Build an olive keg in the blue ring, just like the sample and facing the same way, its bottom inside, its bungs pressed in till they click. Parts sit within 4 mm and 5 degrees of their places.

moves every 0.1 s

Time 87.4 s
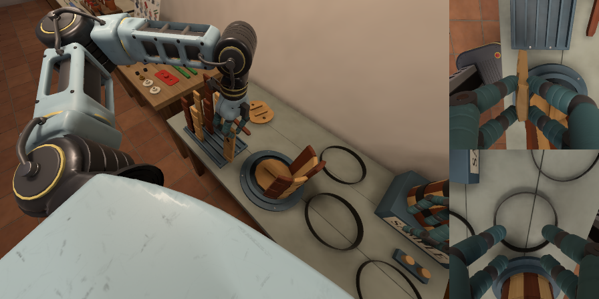C559 R615596258500600500436500423035t519474631i519526631m481526631r481474631e617547181 L508588320499600501575500566005t519509630i519488631m481488630r481510630e433536334 E532559

L553501442
L552503443499499499500
L546510449
L538517456
L528520468
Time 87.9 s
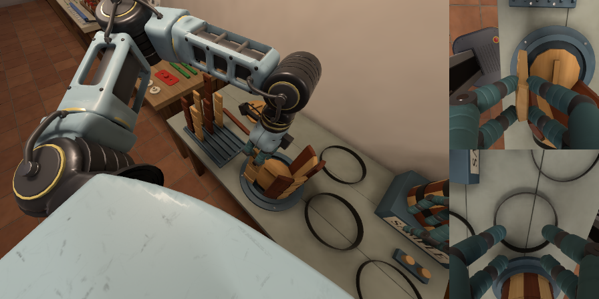C559 R615596258500600500436500423035t519474631i519526631m481526631r481474631e617547182 L527591300499600501574500567005t519509630i519488631m481488630r481510630e460532336 E532559

L518520478
L510514488
L504508494
hold
hold
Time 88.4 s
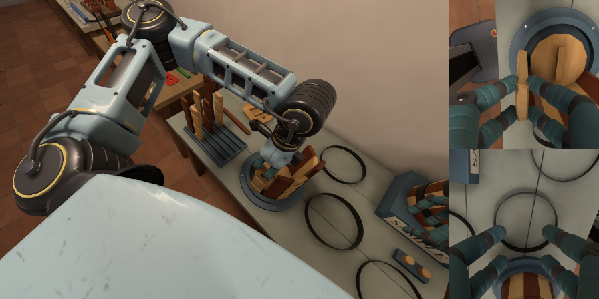C559 R615596258500600500436500423035t519474631i519526631m481526631r481474631e617547181 L532596294500600500574500567005t519509630i519488631m481488630r481510630e468534335 E532559

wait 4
L498499500
hold
hold
L503500501
L508500501500501501500
L512503500
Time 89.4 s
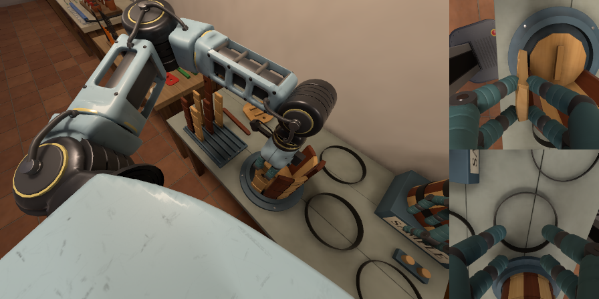C559 R615596258500600500436500423035t519474631i519526631m481526631r481474631e617547181 L533596295500600500574500567005t519509630i519488631m481488630r481510630e469534335 E532559

L512505499
L508507499
L503508499500500500500
L499507498
L497506498
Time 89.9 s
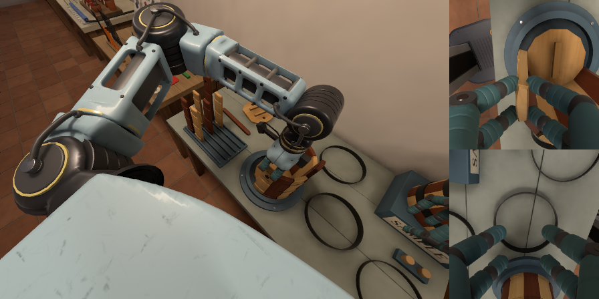C559 R615596258500600500436500423035t519474631i519526631m481526631r481474631e617547181 L536599295499600500575501567005t519509630i519488631m481488630r481510630e472535334 E532559

L498507498
L498509499
L499511500
L499511500
L499508500
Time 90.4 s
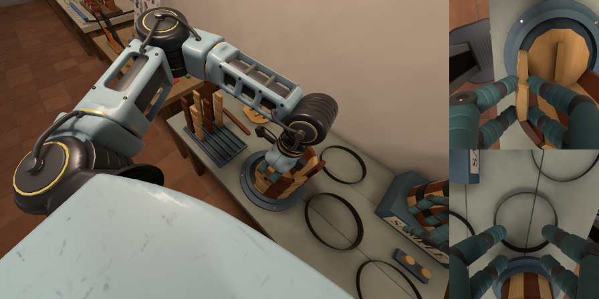C559 R615596258500600500436500423035t519474631i519526631m481526631r481474631e617547181 L536603294499600500575501567005t519509630i519488631m481488630r481510630e473537335 E532559

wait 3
Lt500494497i500511495m500510496r500490496
Lt500500501i500499500m500500501r500500501
Lt500502500i500498500m500498500r500502500
Lt500504500i500496500m500496500r500504500
Lt500509500i500492500m500492500r500509500
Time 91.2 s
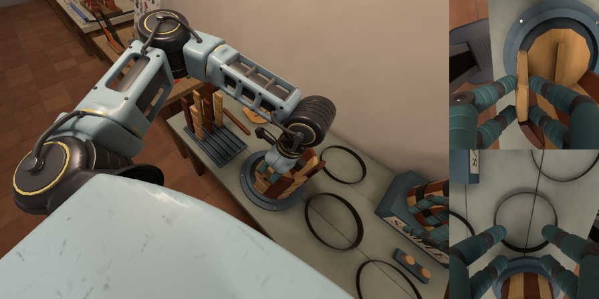C559 R615596258500600500436500423035t519474631i519526631m481526631r481474631e617547181 L536604294499600500575501567010t519512631i519486631m481486631r481512631e473538335 E532559

Lt500510500i500492500m500491500r500510500
Lt500507500i500495500m500495500r500507500
Lt500503500
L498496500
L499488500
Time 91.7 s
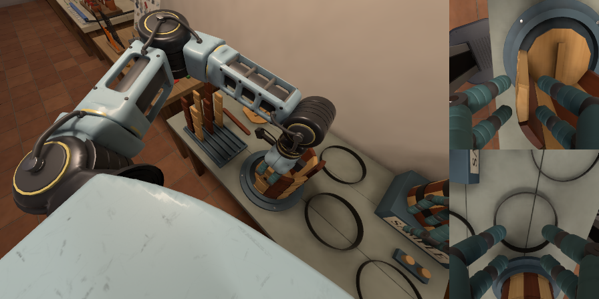C559 R615596258500600500436500423035t519474631i519526631m481526631r481474631e617547181 L536604294499600500575501567026t519521631i519479631m481479631r481521631e473538335 E532559

L496479503
L492470510
L482472523
L471480539e455493507
L461491552e443498507
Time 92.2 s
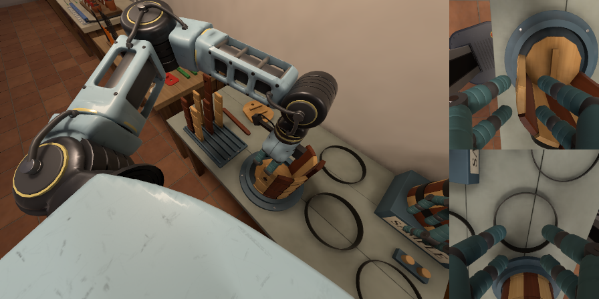C559 R615596258500600500436500423035t519474631i519526631m481526631r481474631e617547182 L534595298499600500575501567026t519521631i519479631m481479631r481521631e465534336 E532559

L455498559
L453500562
L453501563
L453501563501501500500
L453502564
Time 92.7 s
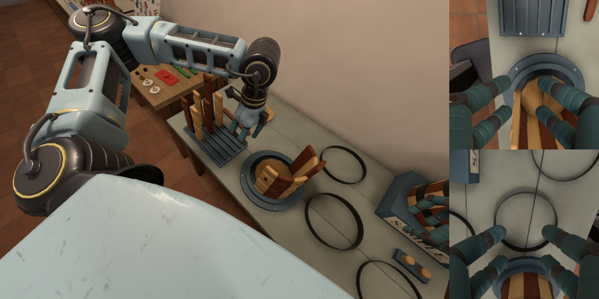C559 R615595258500600500436500423035t519474631i519526631m481526631r481474631e617547181 L518594321500600499575501567026t519521631i519479631m481479631r481521631e441537336 E532559

L452502564
L452502564
L452502564
L453501564
L453501563e477503489
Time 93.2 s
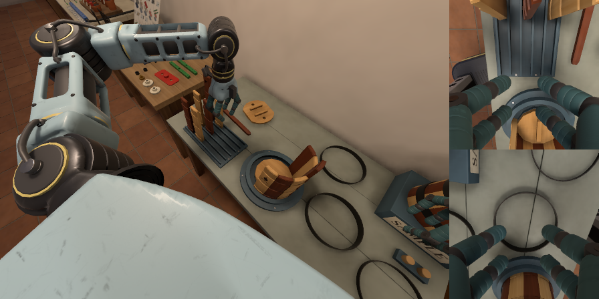C559 R615595258500600500436500423035t519474631i519526631m481526631r481474631e617547181 L499595348500600499575500566026t519521631i519479631m481479631r481521631e424541331 E532559

L455501561
L460501554501500500500
L469501542
L479500528
L488500515
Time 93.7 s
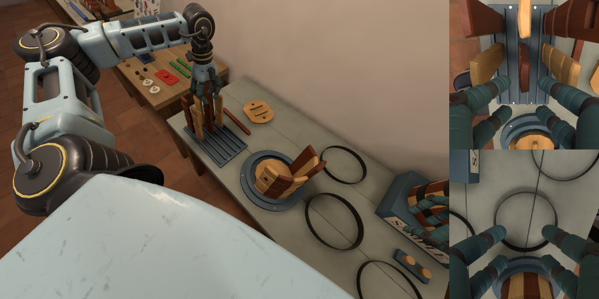C559 R615595258500600500436500423035t519474631i519526631m481526631r481474631e617547181 L485595367500600499575500566026t519521631i519479631m481479631r481521631e419542328 E532559

hold
L498500501
L499500499501500500500
hold
hold
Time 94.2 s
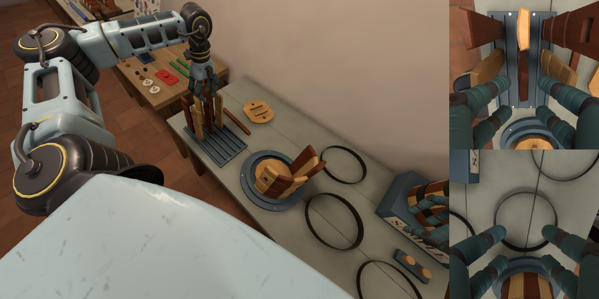C559 R615595258500600500436500423035t519474631i519526631m481526631r481474631e617547181 L483595369500600500575500566026t519521631i519479631m481479631r481521631e418542328 E532559

hold
hold
hold
L501499499
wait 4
L499506499
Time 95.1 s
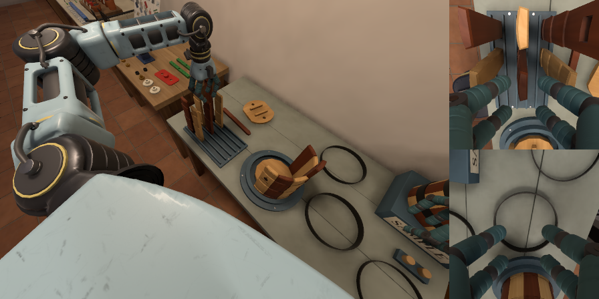C559 R615595258500600500436500423035t519474631i519526631m481526631r481474631e617547181 L484595369500600500575500566026t519521631i519479631m481479631r481521631e419542328 E532559

L499513498
L499520498
L499523498t500495500i500505500m500505500r500494500
L499521499i500505499m500505499r500495499
L499517499t500485495i500523491m500523491r500477491
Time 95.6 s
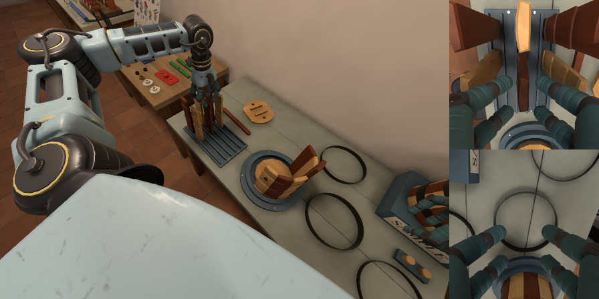C559 R615595258500600500436500423035t519474631i519526631m481526631r481474631e617547181 L484602369500600500575500566020t519518631i519482631m481482631r481518631e418544329 E532559

L499510499t500496500i500504500m500504500r500495500
L499505499t500497501i500501502m500501502
Lt500493497i500510496m500512495r500488495
Lt500479488i500532480m500533479r500468479
Lt500470478i500543461m500543461r500457461
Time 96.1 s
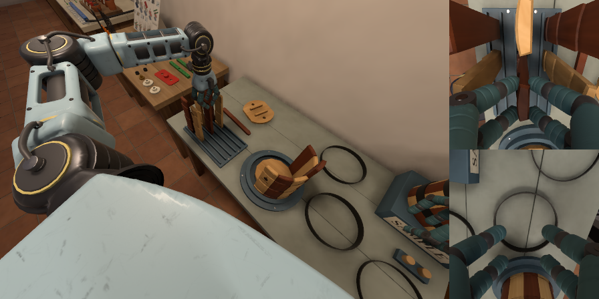C559 R615595258500600500436500423035t519474631i519526631m481526631r481474631e617547181 L484605369500600500575500566005t519511629i519489629m481489629r481510629e418544329 E532559

L500498499t500472480i500541463m500541463r500458463
L500492499t500472481i500541463m500542463
L500483499r500459463
L501472497i500541463
L504463492500502500500
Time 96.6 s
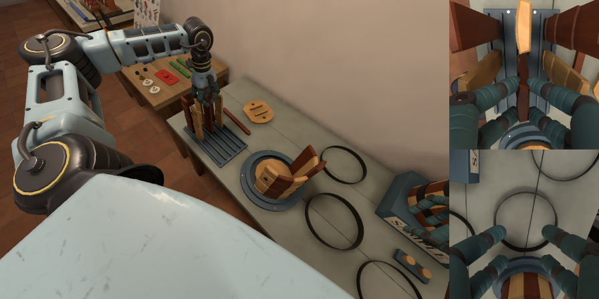C559 R615595258500600500436500423035t519474631i519526631m481526631r481474631e617547181 L484601369500600500575500566003t519510628i519490629m481490629r481510629e418544328 E532559

L514461479500505500500
L526464464500509500500e510486504
L535474452500512501500
L541484444499514501500
L543493441499515501500
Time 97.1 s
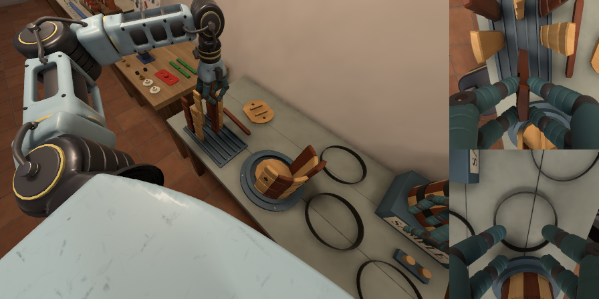C559 R615595258500600500436500423035t519474631i519526631m481526631r481474631e617547181 L493589357500600501582500557003t519510628i519490629m481490629r481510629e422539330 E532559

L545497439499515500500
L545500438499515500500
L545500438499514499500e538489512
L545500438499514499500
L545500438499514499500
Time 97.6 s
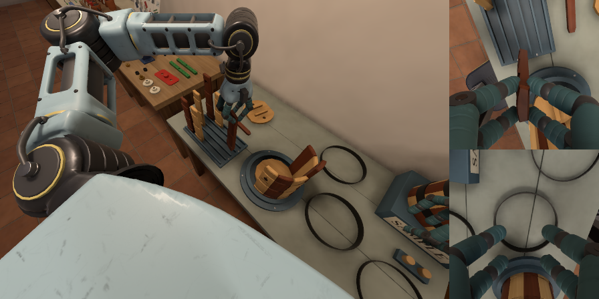C559 R615595258500600500436500423035t519474631i519526631m481526631r481474631e617547181 L511588334499600501592500540003t519510628i519490629m481490629r481510629e434536334 E532559

L544501438499514500500
L542504440499514500500
L535511445499512500500
L526518453499509499500
L516520463499506499500
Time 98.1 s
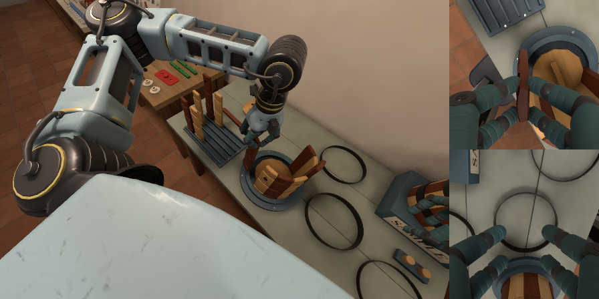C559 R615595258500600500436500423035t519474631i519526631m481526631r481474631e617547181 L526591312499600501597501524003t519510628i519490629m481490629r481510629e454534337 E532559

L508519474499504499500
L503513485
hold
hold
hold
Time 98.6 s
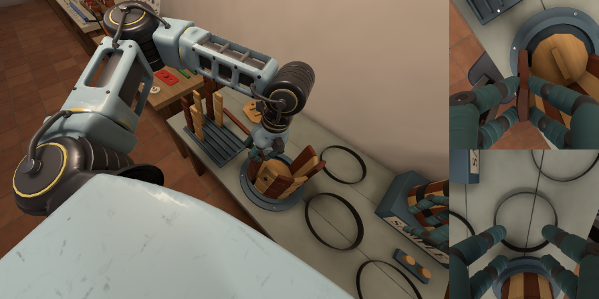C559 R615595258500600500436500423035t519474631i519526631m481526631r481474631e617547181 L528596305499600500598501521003t519510628i519490629m481490629r481510629e459535337 E532559

L499500499
hold
Lt500473482i500542462m500542462r500459462
hold
hold
L498499500
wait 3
L503500498
L508500496
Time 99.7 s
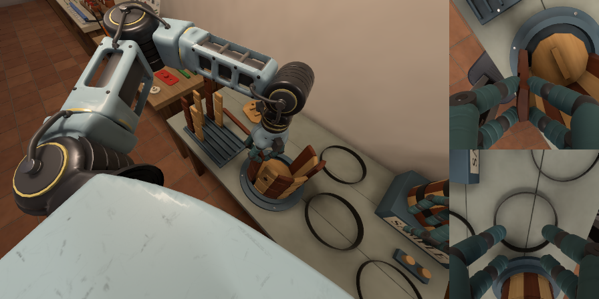C559 R615595258500600500436500423035t519474631i519526631m481526631r481474631e617547181 L528596305499600500598501521003t519510628i519490629m481490629r481510629e459535337 E532559

L511502494
L510505493
L506507495500500500500
L502508496
L499507498
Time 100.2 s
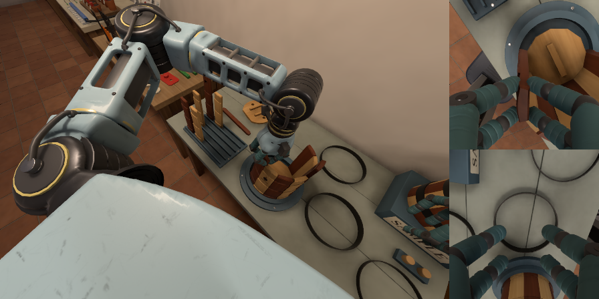C559 R615595258500600500436500423035t519474631i519526631m481526631r481474631e617547181 L532598304499600500598501521003t519510628i519490629m481490629r481510629e463536336 E532559

L497506499
L497507499
L498509499
L499511500
L499511500
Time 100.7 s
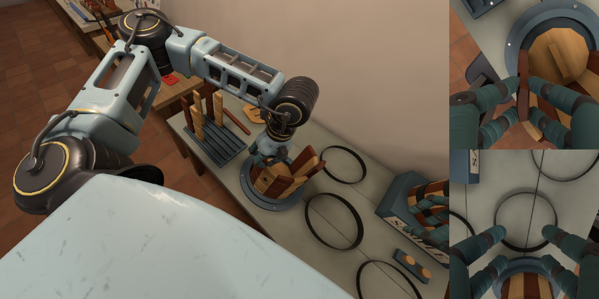C559 R615595258500600500436500423035t519474631i519526631m481526631r481474631e617547181 L532601303499600500598501521003t519510628i519490629m481490629r481510629e464538337 E532559

L499508500500500500500
hold
Lt500474483
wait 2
Lt500486493i500525485m500525485r500475485
Lt500499500i500499500m500499500r500499500
Lt500502500i500498500m500498500r500502500
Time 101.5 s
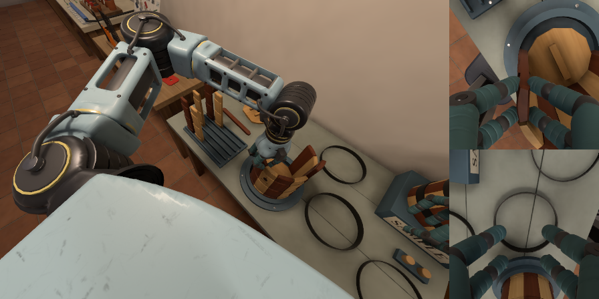C559 R615595258500600500436500423035t519474631i519526631m481526631r481474631e617547181 L532603303499600500598501521005t519511629i519489629m481489629r481510629e464539337 E532559

Lt500504500i500496500m500496500r500504500
Lt500504500i500497500m500497500r500504500
hold
Li500498500m500498500r500503500
Lt500503501i500496501m500497501r500504501
L499496500t500504502i500496501m500496501r500505501
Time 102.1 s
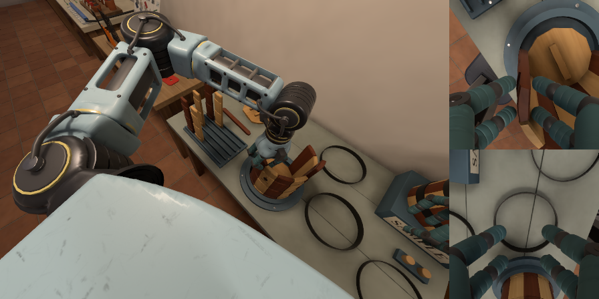C559 R615595258500600500436500423035t519474631i519526631m481526631r481474631e617547181 L532603303499600500598501521017t519516629i519483630m481483630r481517630e464539337 E532559

L499490500t500505502i500496502m500496502
L498480502500499500500i500497501r500503501
L495471507m500498501r500502501e491485499
L489471520500496500500
L480479537500493500500t500501500i500499500
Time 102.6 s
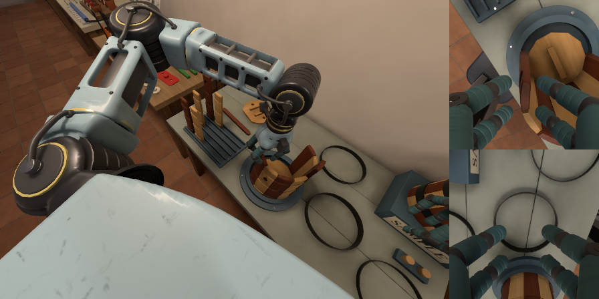C559 R615596258500600500436500423035t519474631i519526631m481526631r481474631e617547181 L530596307499600500597501523024t519520631i519480631m481480631r481520631e461535337 E532559

L473490552500490500500m500499500
L468497561500488500500
L466500565500487500500
L466501566501487500500
L466501566501487500500
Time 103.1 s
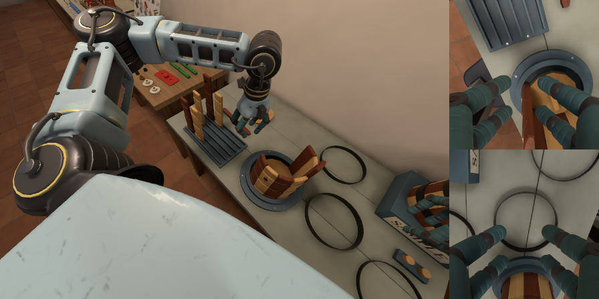C559 R615596258500600500436500423035t519474631i519526631m481526631r481474631e617547181 L519594330500600499593501538025t519521631i519479631m481479631r481521631e444537337 E532559

L466502566501487500500
L466502566501487500500
L466502567501487500500e479503495
L466501567502487500500
L467501567502487500500
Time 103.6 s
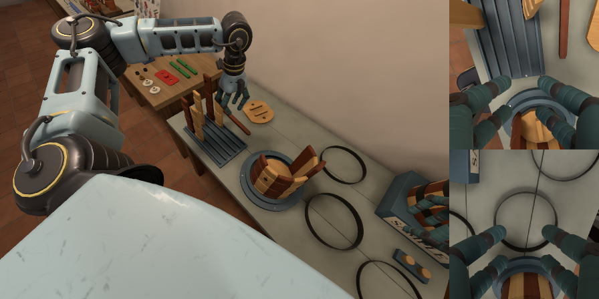C559 R615596258500600500436500423035t519474631i519526631m481526631r481474631e617547181 L507595356500600499585500553025t519521631i519479631m481479631r481521631e434539335 E532559

L468501565502487500500
L469501561501488500500
L473501553501489500500
L479500540501492500500
L486500526
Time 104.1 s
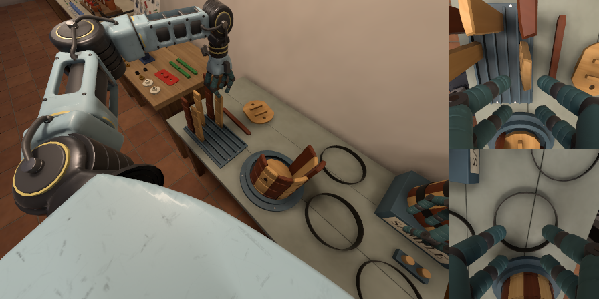C559 R615596257500600500436500423035t519474631i519526631m481526631r481474631e617547181 L496595377501600499576500565025t519521631i519479631m481479631r481521631e432541334 E532559

L492500513
hold
L499500501501499500500
hold
hold
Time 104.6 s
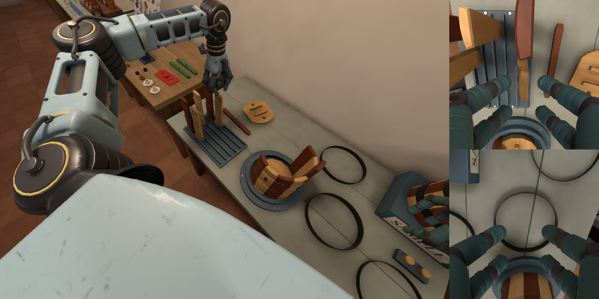C559 R615596258500600500436500423035t519474631i519526631m481526631r481474631e617547181 L495595380500600500575500566025t519521631i519479631m481479631r481521631e432541335 E532559

hold
L499506499
L499512499
L499519499500500501500
L499522499t500495500i500506500m500506500r500494500
L500521499t500489500i500510500r500490500
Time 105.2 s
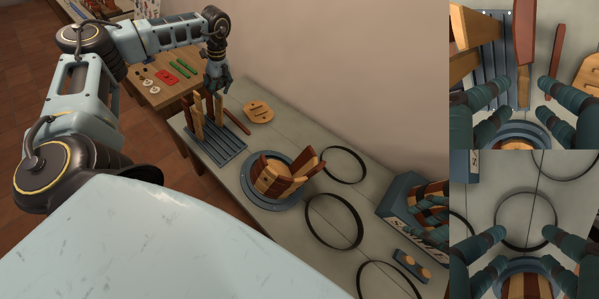C559 R615596258500600500436500423035t519474631i519526631m481526631r481474631e617547181 L495600380500600500575500566024t519520631i519480631m481480631r481520631e433542335 E532559

L500516499t500490500i500505500r500495500
L500510499t500495500i500505500m500506500r500495500
L499505499t500498499i500505498m500506498r500495498
Lt500489494i500520491m500520491r500480491
Lt500480489i500531482m500530482r500470482
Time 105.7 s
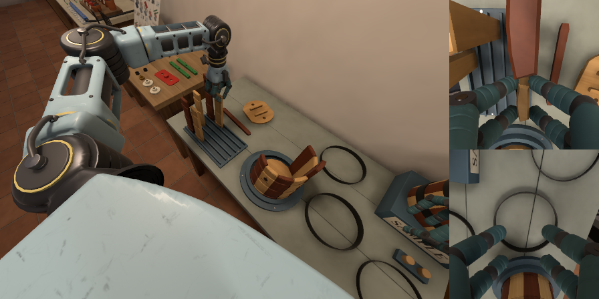C559 R615596258500600500436500423035t519474631i519526631m481526631r481474631e617547181 L495605379499600500575500566006t519511630i519488630m481488630r481511630e433544335 E532559

Lt500478488i500532480m500532480r500468480
L499498499t500478487i500533478m500533478r500468478
L499493499r500468478
L500485499t500479488
L501473498501501500500
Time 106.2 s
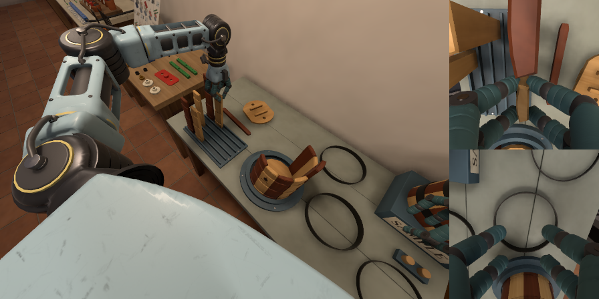C559 R615596257500600500436500423035t519474631i519526631m481526631r481474631e617547181 L495603379499600500575500566004t519510629i519489630m481489630r481510630e433543335 E532559

L503464494500503500500t500478488i500534477m500534477r500467478e500486498
L510461482500510500500e502485499
L518464468500517500500e503484499
L527473454500524500500
L534483446500527500500
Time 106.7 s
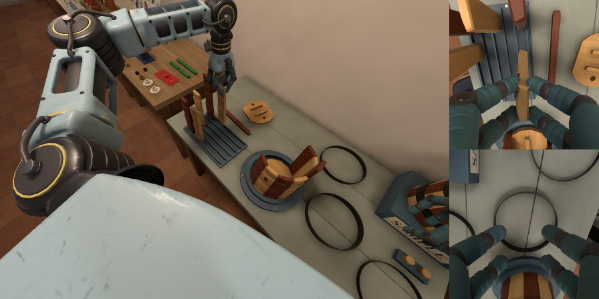C559 R615595257500600500436500423035t519474631i519526631m481526631r481474631e617547181 L500590372500600501584500555004t519509629i519489630m481489630r481510630e433538334 E532559

L537491441499529500500
L539497439499530500500
L540499438499530500500
L540500438499530500500
L540500438499530500500
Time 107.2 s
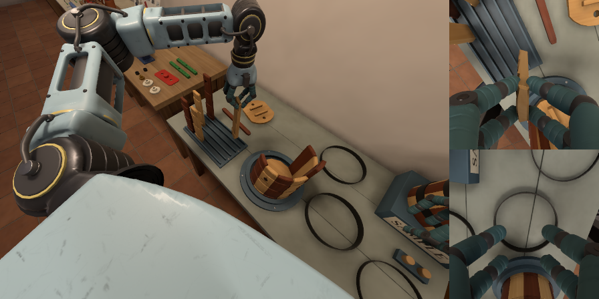C559 R615595258500600500436500423035t519474631i519526631m481526631r481474631e617547181 L515588350500600501598500519004t519509629i519489630m481489630r481510630e439536336 E532559

L540501438499530500500t500479488i500533477m500533477r500468478e537494504
L539502438499530500500
L535504440499529500500
L526511446499524500500
L515518454499519500500t500478488i500534477m500534477r500467477
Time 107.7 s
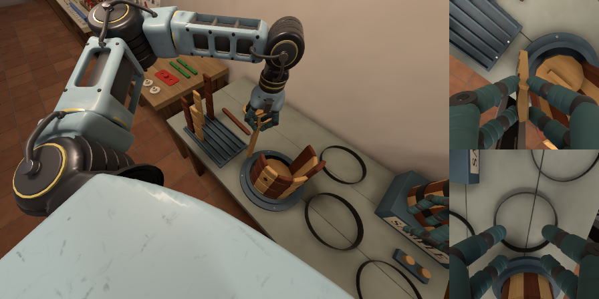C559 R615596258500600500436500423035t519474631i519526631m481526631r481474631e617547181 L529590327499600501598501480004t519510629i519489630m481489630r481510630e454535337 E532559

L505521466500513499500
L499519477500508499500
L497512487
hold
L498502497
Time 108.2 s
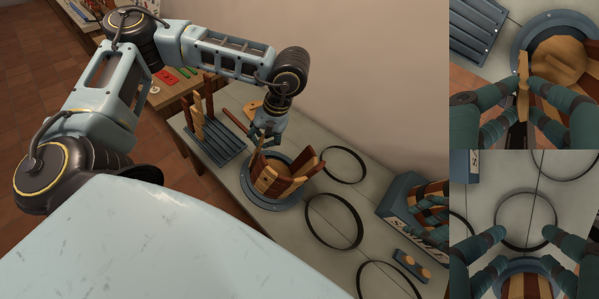C559 R615596258500600500436500423035t519474631i519526631m481526631r481474631e617547181 L531596318500600501595501469004t519510629i519489630m481489630r481510630e457537337 E532559

hold
hold
hold
L502499496
L505499492500500501500
L506501488
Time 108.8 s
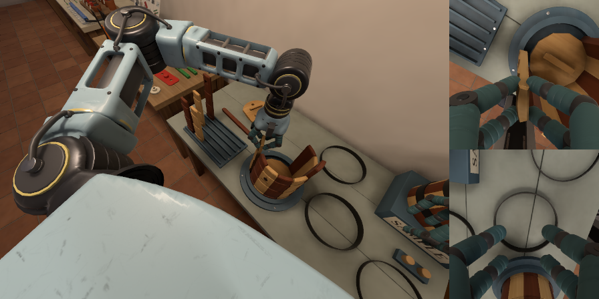C559 R615596258500600500436500423035t519474631i519526631m481526631r481474631e617547181 L531596316499600501595501469004t519510629i519489630m481489630r481510630e458537337 E532559

L505504488
L503507491
L500508495
L498507498
L497506499
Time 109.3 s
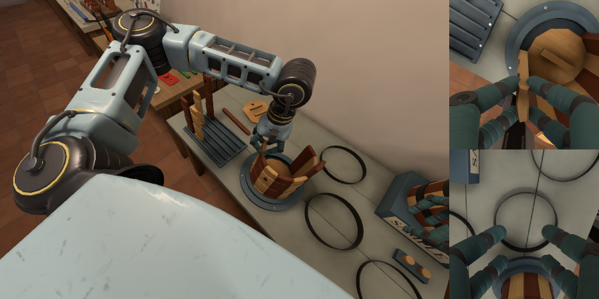C559 R615596258500600500436500423035t519474631i519526631m481526631r481474631e617547181 L533599313499600501595502469004t519510629i519489630m481489630r481510630e461538337 E532559

L497507500
L498509499
L499511499
L499511499
L499508499
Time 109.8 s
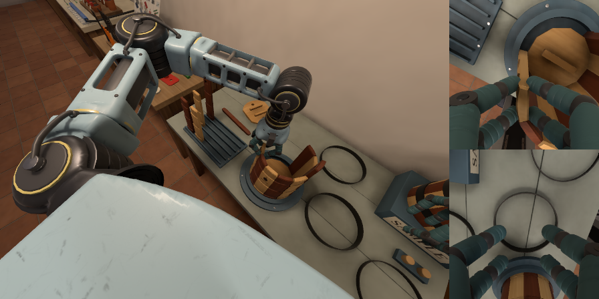C559 R615596258500600500436500423035t519474631i519526631m481526631r481474631e617547181 L533603313499600501595502469004t519510629i519489630m481489630r481510630e461540337 E532559

Lt500479489r500467478
L499501500500500500500
hold
hold
hold
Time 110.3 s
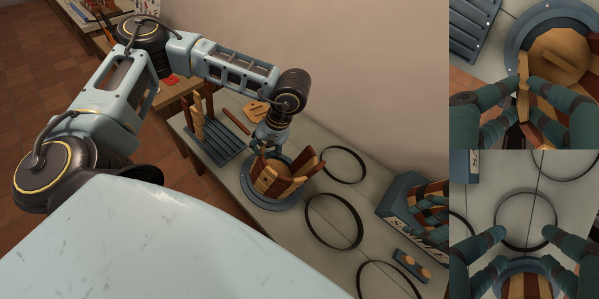C559 R615596258500600500436500423035t519474631i519526631m481526631r481474631e617547181 L533603313498600501595502469004t519510629i519490630m481489630r481510630e461540337 E532559

Lt500489495i500519491m500518491r500482491
Lt500499500i500499500m500501500r500501500
Lt500502500i500498500m500498500r500502500
Lt500504500i500496500m500496500r500504500
Lt500508500i500493500m500493500r500508500
Lt500510501i500492500m500492500r500509501
Lt500507501r500507501
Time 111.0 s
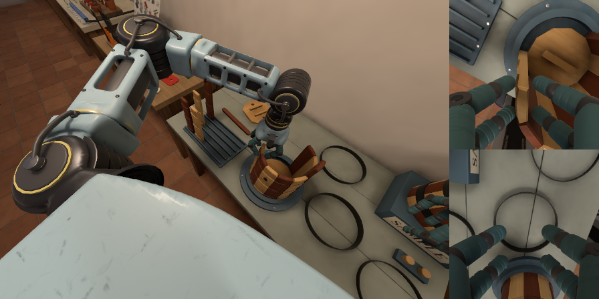C559 R615596258500600500436500423035t519474631i519526631m481526631r481474631e617547181 L533603313498600501595502469019t519518630i519482630m481482631r481517630e461540337 E532559

Lt500503501m500497501
L498496499m500499500
L498490499
L497480502500499500500i500500501
L495470505500498500500
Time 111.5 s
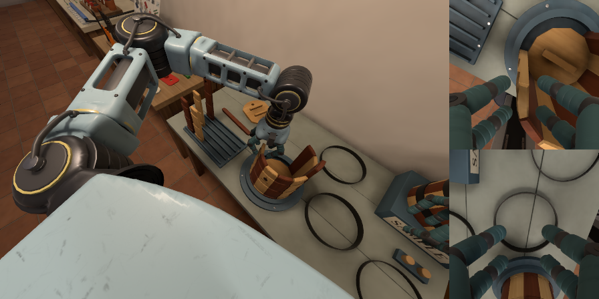C559 R615596258500600500436500423035t519474631i519526631m481526631r481474631e617547181 L532601313498600501595502469026t519521631i519479631m481479631r481521631e461539337 E532559

L487468516500494500500
L476473531500488500500e469490500
L466481545500482500500e458492499
L459486554499479500500
L457488558500477500500
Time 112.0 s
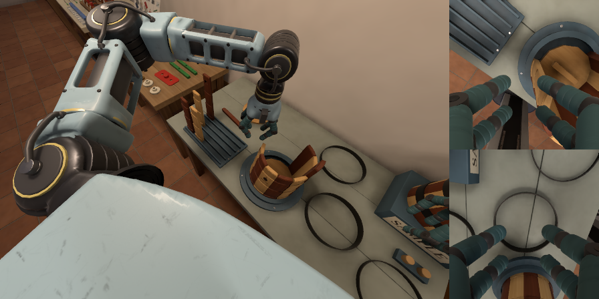C559 R615596258500600500436500423035t519474631i519526631m481526631r481474631e617547181 L524591325499600500599501484026t519521631i519479631m481479631r481521631e449535337 E532559

L456489559500477500500
L456489559500476500500
L456489559500476500500
L456489559501476500500
L456489559501476500500
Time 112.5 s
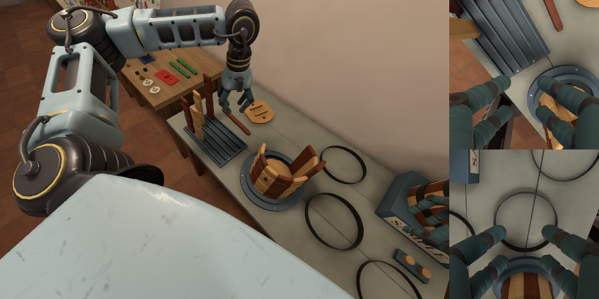C559 R615595258500600500436500423035t519474631i519526631m481526631r481474631e617547181 L508587348499600499599501516026t519521631i519479631m481479631r481521631e433537334 E532559

L456490560501476500500
L457491561501476500500
L460492562501476500500e493499497
L463494564501476500500e503497501
L467495563501477500500
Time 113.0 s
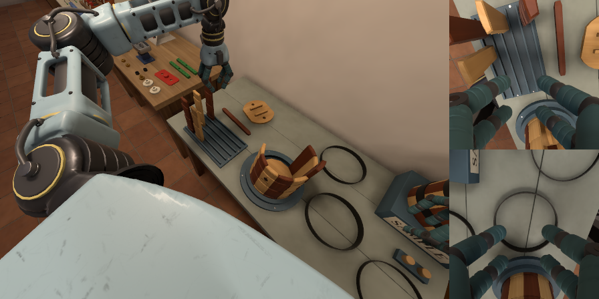C559 R615595258500600500436500423035t519474631i519526631m481526631r481474631e617547181 L493584372500600499589500546026t519521631i519479631m481479631r481521631e428538332 E532559

L472497560501479501500
L477498551501482501500
L484500538501487501500
L490500525502491500500
hold
